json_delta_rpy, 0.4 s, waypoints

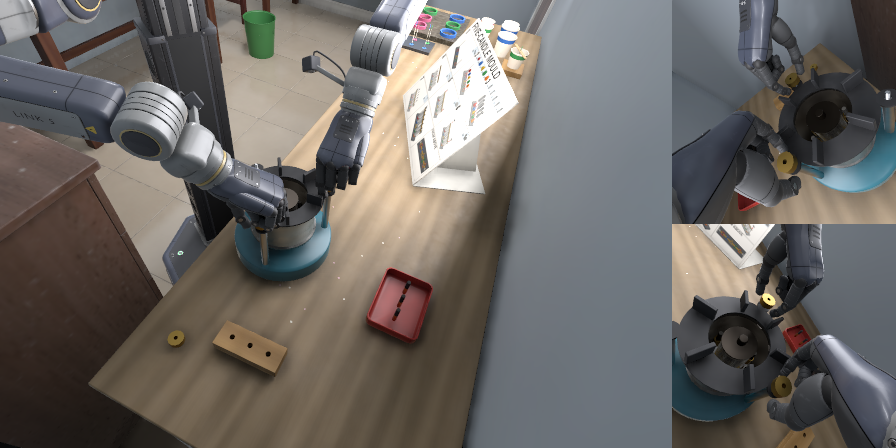R 480 -72 169, 0 0 -100, 43 90 0, 19, tips 16 23 124, 16 70 126, 6 44 72, -10 40 64, -22 39 57. L 460 78 170, 0 0 -100, -57 82 0, 20, tips 15 -22 125, 15 -71 126, 7 -44 74, -10 -41 66, -22 -40 59. Base. Camera 847 -221 649, -48 41 -77, 55 83 10

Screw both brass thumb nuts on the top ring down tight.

{"right": {"position": {"x": -0.7, "y": 0.1, "z": -0.8}, "rotation": {"roll": 0.1, "pitch": 0.1, "yaw": 29.3}, "thumb": {"thumb_x": 0.1, "thumb_y": -0.2, "thumb_z": 0.0}, "index": {"index_x": -1.0, "index_y": 0.9, "index_z": 0.0}, "middle": {"middle_x": 0.0, "middle_y": 0.0, "middle_z": 2.0}, "ring": {"ring_x": 0.0, "ring_y": 0.0, "ring_z": 1.6}, "little": {"little_x": 1.0, "little_y": 0.0, "little_z": 2.0}}, "left": {"position": {"x": -1.3, "y": -0.6, "z": -0.1}, "rotation": {"roll": 0.2, "pitch": 0.2, "yaw": 29.7}, "thumb": {"thumb_x": 0.1, "thumb_y": 0.5, "thumb_z": 0.0}, "index": {"index_x": -0.2, "index_y": 0.4, "index_z": 0.0}, "middle": {"middle_x": -0.8, "middle_y": 0.6, "middle_z": -0.5}, "ring": {"ring_x": -0.1, "ring_y": 0.2, "ring_z": -0.2}, "little": {"little_x": 1.0, "little_y": 1.0, "little_z": 1.0}}, "base": {"forward": -0.2, "left": 0.0, "turn_left": 0.0}}
